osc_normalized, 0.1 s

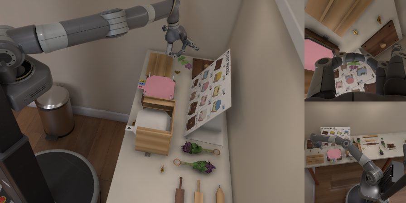R 791 -347 151, 10 -28 -96, 90 -38 21, 0, tips 0 -12 158, 30 111 168, 0 7 161, -30 109 170. Base. Camera -351 -797 1006, 62 32 -71, 53 -85 9

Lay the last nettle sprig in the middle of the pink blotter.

[-0.055, -0.027, 0.024, 0.030, -0.005, -0.106, 1.00, 0.000, 0.000, 0.000, 0.000, 0.000, 0.000, 0.000, 0.000, 0.000, 0.000, 0.000, 0.000, 0.000, 0.000, 0.000]
